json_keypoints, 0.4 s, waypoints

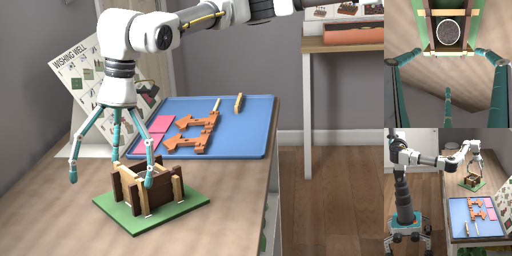R 696 38 901, 17 17 -97, -26 96 12, 153, tips 0 -83 199, 72 42 199, -71 41 200. Base. Camera 315 948 1383, 20 -90 -38, -98 -18 -10
{"arm": {"points": [675.2, 17.9, 1017.2, 718.8, -45.1, 890.7, 673.2, 120.7, 910.8], "thumb": [0.0, -83.5, 199.1], "index": [71.9, 42.2, 199.0], "middle": [-71.0, 41.2, 199.9]}, "base": [0.0, 0.0, 0.000]}

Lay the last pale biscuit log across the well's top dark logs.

{"arm": {"points": [667.7, -10.4, 1038.3, 711.3, -73.5, 911.7, 665.7, 92.4, 931.9], "thumb": [0.0, -81.9, 199.1], "index": [70.8, 41.1, 199.0], "middle": [-70.7, 41.0, 199.8]}, "base": [0.0, -0.5, 0.000]}
